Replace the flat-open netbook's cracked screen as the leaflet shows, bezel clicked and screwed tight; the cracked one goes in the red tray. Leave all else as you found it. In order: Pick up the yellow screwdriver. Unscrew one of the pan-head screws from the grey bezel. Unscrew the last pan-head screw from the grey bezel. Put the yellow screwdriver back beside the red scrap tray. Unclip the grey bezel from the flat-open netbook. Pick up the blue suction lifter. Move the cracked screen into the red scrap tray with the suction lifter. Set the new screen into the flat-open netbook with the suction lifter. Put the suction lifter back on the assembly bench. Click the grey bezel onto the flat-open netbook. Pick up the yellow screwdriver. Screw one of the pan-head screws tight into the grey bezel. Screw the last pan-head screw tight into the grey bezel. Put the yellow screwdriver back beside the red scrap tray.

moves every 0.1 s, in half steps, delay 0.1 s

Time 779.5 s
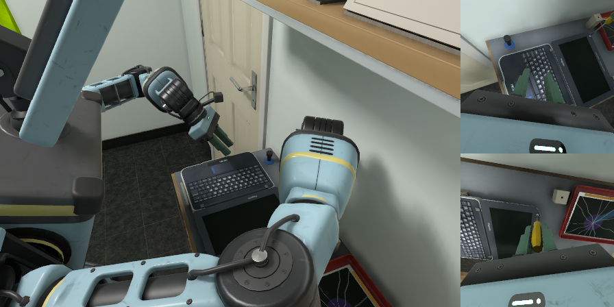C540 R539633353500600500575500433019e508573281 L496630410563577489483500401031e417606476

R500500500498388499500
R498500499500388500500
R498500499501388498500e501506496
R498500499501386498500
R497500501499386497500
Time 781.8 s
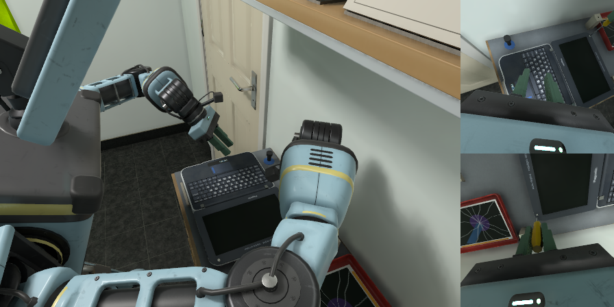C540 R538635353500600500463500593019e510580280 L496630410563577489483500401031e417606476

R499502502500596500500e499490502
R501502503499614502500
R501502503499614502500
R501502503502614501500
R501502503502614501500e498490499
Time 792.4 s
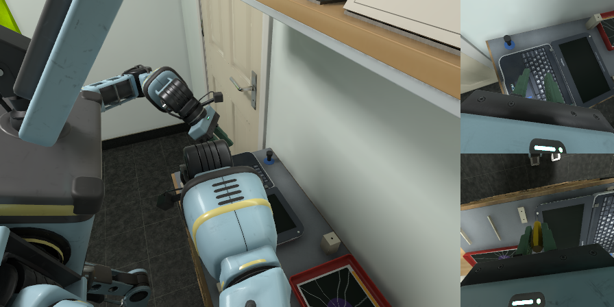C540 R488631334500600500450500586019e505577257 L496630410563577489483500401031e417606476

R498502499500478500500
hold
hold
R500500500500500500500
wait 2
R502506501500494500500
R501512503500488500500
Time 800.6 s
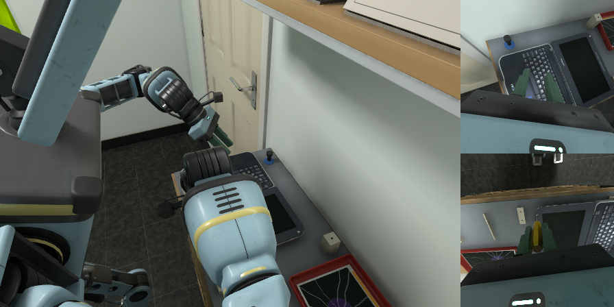C540 R488634334500600500450500587019e506581257 L496630410563577489483500401031e417606476

R501502503499614502500
R502502501500614500500e499490504
R502502501500614500500
R502502501500614500500e498486499
R502502501500616500500
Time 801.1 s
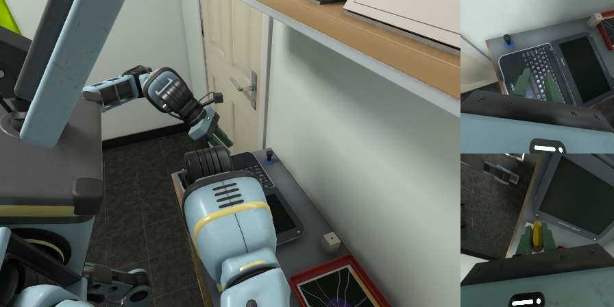C540 R488634334500600500553500585019e506578258 L496631410563577489483500401031e417607476

R502502501500614500500
R502502501500614500500e497486497
R503502499500614500500
R503502499500614500500
R503502499500616500500e496484500
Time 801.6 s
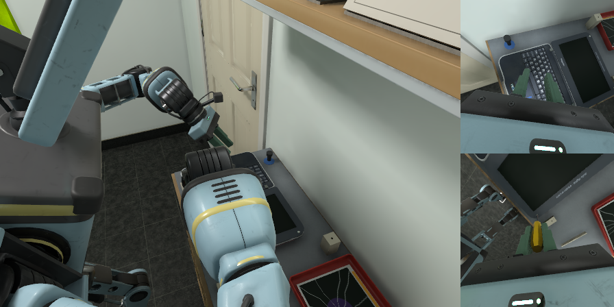C540 R488634334500600500598500481019e505575257 L496630410563577489483500401031e417606476

R503502499499614502500
R503502499497614501500
R503502499498614499500e497486501
R501502498498612499500
R501502498498614499500
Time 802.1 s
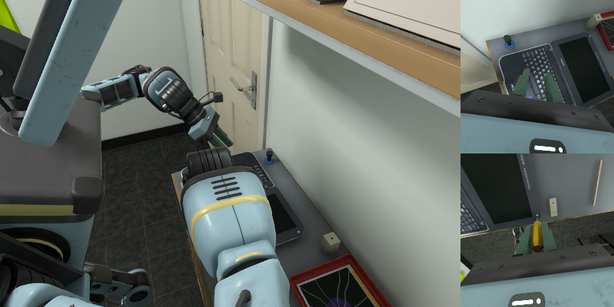C540 R489634334499600500528500404019e504571257 L496630410563577489483500401031e417606476

R500502500497616501500e497482503
R500500500499606502500
R500494500500560500500
R500486500500508500500
R500488500501450498500
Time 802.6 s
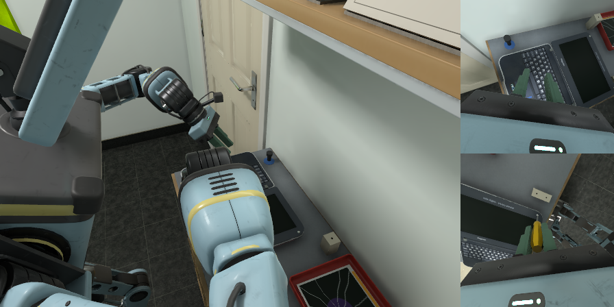C540 R488634333500600500441500419019e503568257 L496630410563577489483500401031e417606476

R500496500501406498500e503510499
R502500501501390498500
R502500501501388498500e503510499
R500500500499388497500
R500500500499386497500
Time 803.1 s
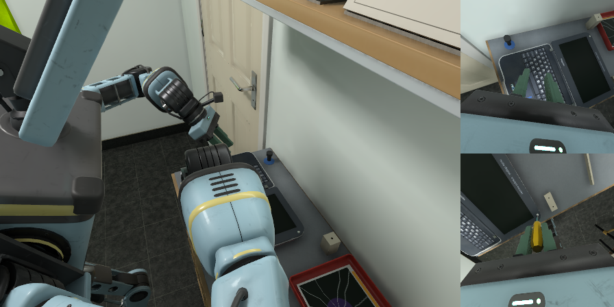C540 R489632334500600500517500401019e503570257 L496630410563577489483500401031e417606476

R499500502500386500500e504514500
R501500503500386500500
R500500500501388498500
R500500500501388498500e503514497
R498500499500386500500
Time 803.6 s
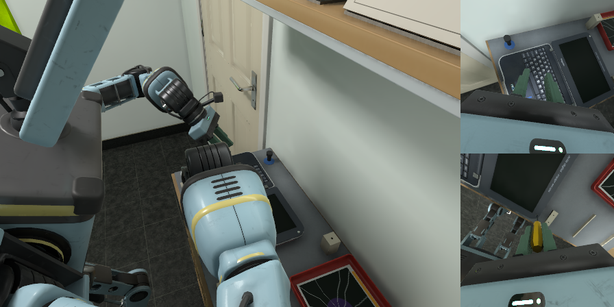C540 R489632334500600500595500468019e505574258 L496630410563577489483500401031e417606476

R497500501500388500500e503506499
R497500501501386498500
R500500500501386498500
R500502500500386500500
R500500500500386500500e502508501
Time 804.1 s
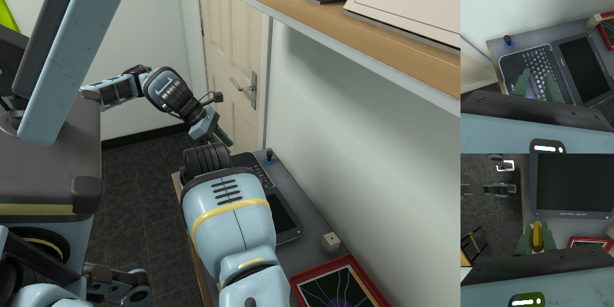C540 R488632334500600500573500569019e505577258 L496630410563577489483500401031e417606476

R498500499501388498500
R498502499501388498500
R499504497500386500500e502514501
R501502498500386500500
R501502498501386498500e501508498
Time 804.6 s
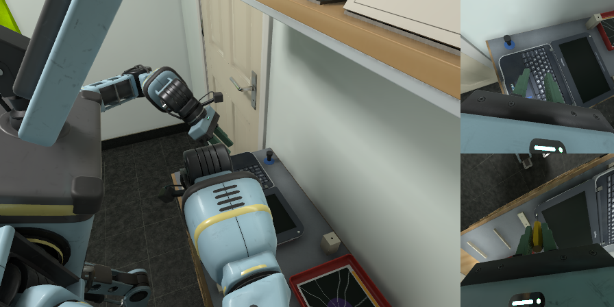C540 R488633334500600500474500597019e506581258 L496630410563577489483500401031e417606476

R501502498501396498500
R500502500499436497500
R500502500498476499500
R500500500500496500500
hold
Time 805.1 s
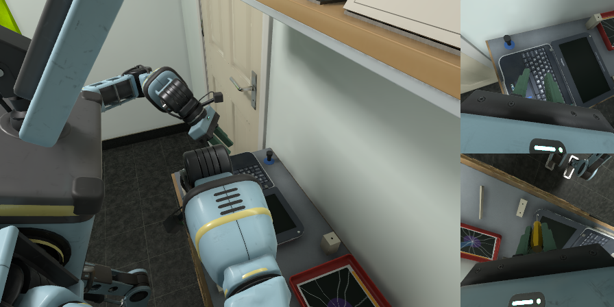C540 R488633334500600499416500555019e506583258 L496630410563577489483500401031e417606476

hold
hold
hold
R500504500
R500508500
hold
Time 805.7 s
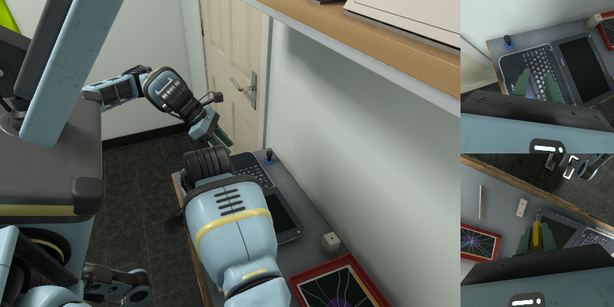C540 R488634334500600500416500555019e506583258 L496630410563577489483500401031e417606476

R500506500
hold
hold
R499502502
R499498502
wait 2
R500498500
